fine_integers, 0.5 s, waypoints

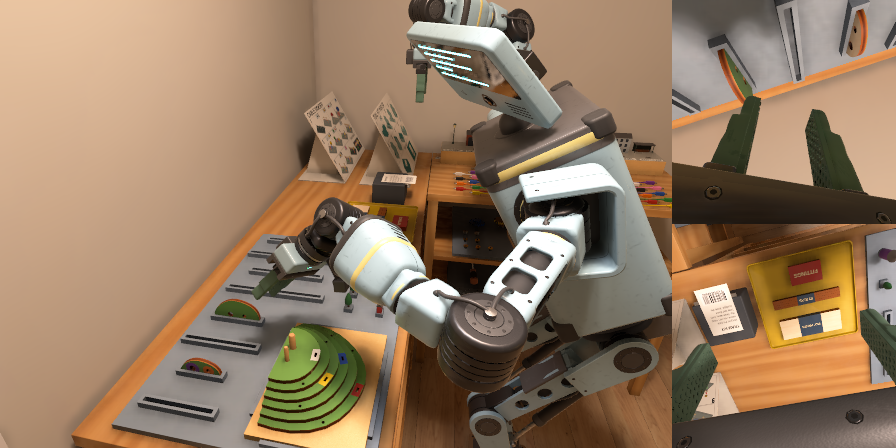R 352 -251 395, 0 0 -100, 0 100 0, 110. L 588 374 139, 68 11 -72, 30 86 41, 36. Base. Camera 288 1016 635, 21 -86 -46, -97 -23 -2
35163,-25085,39511,-6,-31414,3,11000,58764,37388,13919,5793,23421,3741,3611,0,0,0

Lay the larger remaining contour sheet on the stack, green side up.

35158,-25112,39504,-6,-31410,-9,11000,65514,32930,9709,856,27392,525,3611,8,8,0
